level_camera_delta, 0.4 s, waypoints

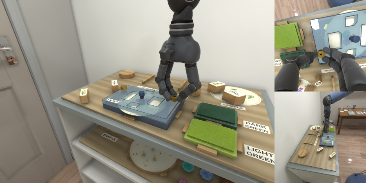R 113 203 391, 0 100 1, -69 0 72, 11, tips 0 -18 175, 15 16 177, -15 16 177. Camera 276, -2 43 90, 100 5 0

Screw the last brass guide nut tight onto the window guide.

R497501499500591500489t500523488i500481492m500481492
